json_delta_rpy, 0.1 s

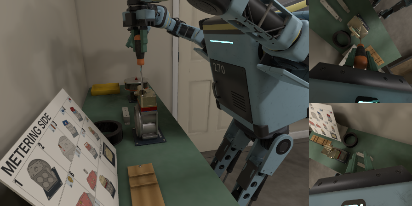R 466 -282 1213, 54 35 -76, 54 -84 0, 20. L 459 23 1218, 0 0 -100, -59 81 0, 29. Base. Camera 556 735 1276, -19 -92 -35, -98 21 -3

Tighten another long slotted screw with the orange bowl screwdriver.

{"left": {"position": {"x": 0.0, "y": -0.1, "z": -0.4}, "rotation": {"roll": 0.1, "pitch": 0.0, "yaw": 12.9}, "grip": 0.10}}
